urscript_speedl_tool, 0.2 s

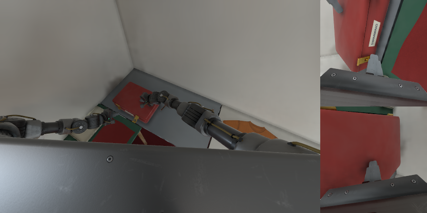R -154 741 470, -62 70 36, -61 -72 34, 0. L -341 763 360, 34 72 60, -36 69 -63, 0. Base. Head 3 61. Camera 861, 0 87 49, 100 0 0

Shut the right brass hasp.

speedl(in_tool([0.000, 0.000, 0.000, 0.00, 0.00, 0.00]), a=5) # right
rq_move(255) # right
speedl(in_tool([0.132, -0.019, -0.047, -0.16, 0.00, -0.01]), a=5) # left
rq_move(254) # left
set_base([0.000, 0.000, 0.00])
set_head([0.00, 0.00])
